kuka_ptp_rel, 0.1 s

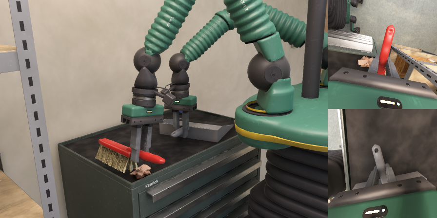R joints -27 54 29 82 -30 51 136, 421 175 38, 0 0 -100, 95 32 0, 22. L joints 44 17 -5 131 -12 25 -38, 275 487 96, 0 17 -98, 0 98 17, 21. Torso joints 772. Base. Camera -398 1002 474, 71 -65 -28, -68 -73 -4

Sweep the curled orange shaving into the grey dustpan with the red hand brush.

R: PTP_REL {A1 0.42, A2 -1.18, A3 0.90, A4 1.49, A5 -0.32, A6 0.15, A7 -2.63}
R: GRIP(0.0)
L: GRIP(0.1)
